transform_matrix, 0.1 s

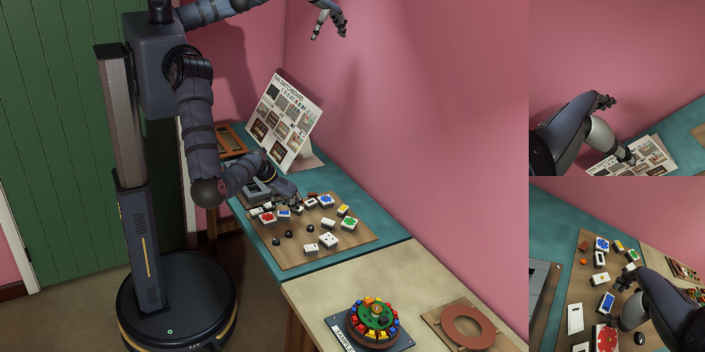R 353 -300 871, 0 0 -100, 90 -44 0, 50, tips 15 14 125, 24 79 125, 6 79 125, -10 40 67, -21 39 60. L 607 -65 1372, 0 0 -100, -100 0 0, 96, tips 15 12 123, 21 -106 124, 4 -106 125, -13 -107 122, -28 -104 102. Base. Camera -242 -1384 1853, 35 74 -57, 91 -41 3
right matrix: 0.437 0.899 0.003 0.353 0.899 -0.437 0.004 -0.300 0.005 0.000 -1.000 0.871; gripper: 0.050; thumb: 0.015 0.014 0.125; index: 0.024 0.079 0.125; middle: 0.006 0.079 0.125; ring: -0.010 0.040 0.067; little: -0.021 0.039 0.060
left matrix: 0.000 -1.000 0.000 0.607 -1.000 0.000 0.000 -0.065 0.000 0.000 -1.000 1.372; gripper: 0.096; thumb: 0.015 0.012 0.123; index: 0.021 -0.106 0.124; middle: 0.004 -0.106 0.125; ring: -0.013 -0.107 0.122; little: -0.028 -0.104 0.102
base: 0.000 0.000 0.000

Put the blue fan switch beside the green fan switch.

right matrix: 0.437 0.900 0.003 0.353 0.900 -0.437 0.004 -0.299 0.005 0.001 -1.000 0.858; index: 0.024 0.080 0.125; middle: 0.006 0.080 0.125
